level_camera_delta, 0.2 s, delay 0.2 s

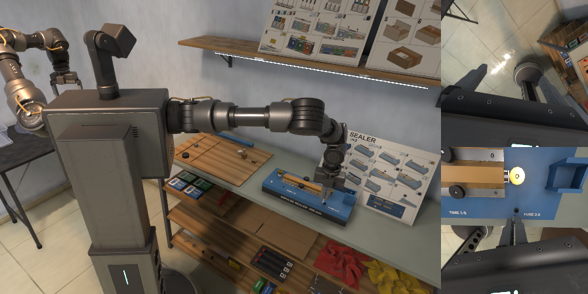R 418 760 869, 0 100 0, 93 0 -37, 5. L -755 506 1330, 0 100 0, 100 0 3, 110. Base. Camera 864, 0 52 86, 100 1 0

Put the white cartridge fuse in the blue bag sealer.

R502500501500498500501 L500500500 B500500500
